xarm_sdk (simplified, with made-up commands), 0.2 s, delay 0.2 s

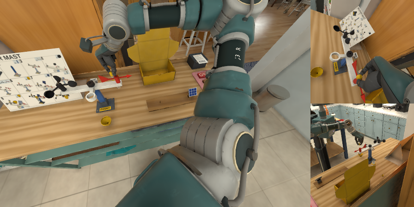R 516 -171 252, -3 1 -100, 97 25 -3, 4, tips 16 32 124, 16 58 126, 6 44 66, -10 42 58, -21 41 53. Base. Head -44 56. Camera 104 -54 560, 41 -38 -83, -69 -73 0
arm.set_servo_cartesian([515.6, -171.2, 252.4, -178.2, -1.1, 104.2])
arm.set_gripper_position(33)
arm.move_thumb(15.7, 32.1, 124.3)
arm.move_index(15.8, 57.9, 125.7)
arm.move_middle(6.3, 43.8, 65.6)
arm.move_ring(-9.8, 41.9, 58.4)
arm.move_little(-21.4, 40.8, 53.0)
base.move(0.0, 0.0, 0.0)
head.move(-43.5, 55.9)

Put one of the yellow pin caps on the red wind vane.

arm.set_servo_cartesian([517.6, -182.3, 245.2, -177.5, -0.8, 103.9])
arm.set_gripper_position(0)
arm.move_thumb(16.6, 39.2, 122.5)
arm.move_index(16.8, 51.0, 123.8)
arm.move_middle(6.3, 44.1, 65.4)
arm.move_ring(-9.9, 41.9, 57.9)
arm.move_little(-21.0, 40.8, 52.7)
base.move(-0.1, 0.2, 0.0)
head.move(-43.4, 55.8)
